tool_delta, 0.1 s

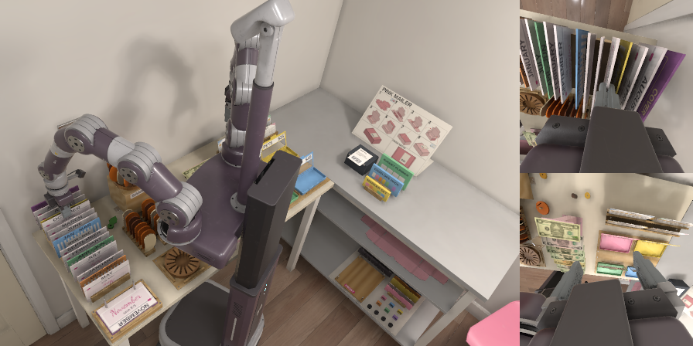R 36 1063 1368, 0 100 0, 44 1 90, 94. L -523 1229 920, -1 100 0, -70 0 72, 3. Base. Camera 1434, 9 71 70, 99 -13 0

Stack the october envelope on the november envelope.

R499500500 L501498462499500500497 B500500500
